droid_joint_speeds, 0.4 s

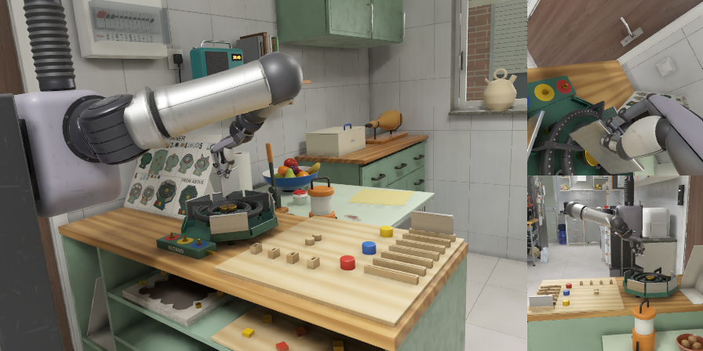R joints 110 45 66 105 -42 -49 -67, 440 -11 186, 6 11 -99, -23 97 9, 0, tips 12 33 104, 19 43 106, 4 44 105, -8 36 47. Torso joints 838. Base. Camera -287 -789 390, 74 65 -20, 65 -76 -8

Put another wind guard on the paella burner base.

[-0.22, -0.72, 0.20, -0.29, 0.13, -0.20, -0.42, 1.00, 0.000, 0.000, 0.000, 0.000, 0.000, 0.000, 0.000, 0.000, 0.000, 0.000, 0.000, 0.000, 0.000, 0.000, 0.000, 0.000]
